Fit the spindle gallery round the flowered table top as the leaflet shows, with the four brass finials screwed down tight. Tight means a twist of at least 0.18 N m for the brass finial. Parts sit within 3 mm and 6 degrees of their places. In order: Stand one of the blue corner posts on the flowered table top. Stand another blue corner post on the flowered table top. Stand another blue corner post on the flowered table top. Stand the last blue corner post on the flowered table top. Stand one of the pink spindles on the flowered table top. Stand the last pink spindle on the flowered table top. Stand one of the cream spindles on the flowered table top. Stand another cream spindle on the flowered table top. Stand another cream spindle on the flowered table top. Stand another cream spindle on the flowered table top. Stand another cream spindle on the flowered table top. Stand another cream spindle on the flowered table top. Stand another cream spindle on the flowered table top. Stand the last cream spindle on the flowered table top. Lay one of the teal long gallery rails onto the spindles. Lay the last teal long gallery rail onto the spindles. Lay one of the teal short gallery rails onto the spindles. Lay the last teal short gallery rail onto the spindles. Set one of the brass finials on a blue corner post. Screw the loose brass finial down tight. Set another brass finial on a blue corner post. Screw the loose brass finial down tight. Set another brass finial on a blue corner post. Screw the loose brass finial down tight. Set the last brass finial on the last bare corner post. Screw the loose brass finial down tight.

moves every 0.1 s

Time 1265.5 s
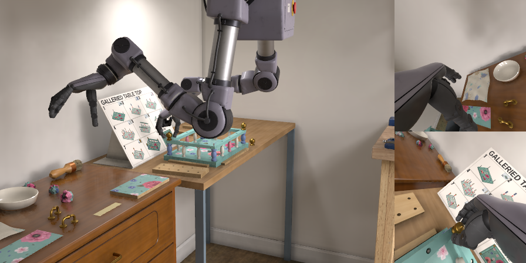C513 R469625762501600501401501487029t515525624i522569626m505569625r489540566l473538559e562561729 L413573599479593471596526513096t515512623i526395624m505394625r484394622l460398603e509570574

R500499500498446500500
R500498500498446500500
R499498501498448500500
R499498500498457500500
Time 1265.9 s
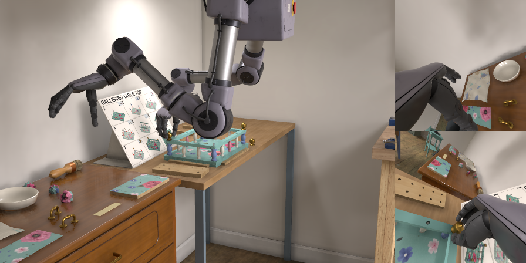C513 R469625762500600501436501423029t515525624i522569626m505569625r489540566l473538559e546557737 L413573599479593471596526513096t515512623i526395624m505394625r484394622l460398603e509570574

R499499499498469500500
R501499499499484499500
hold
R500500500500499499500
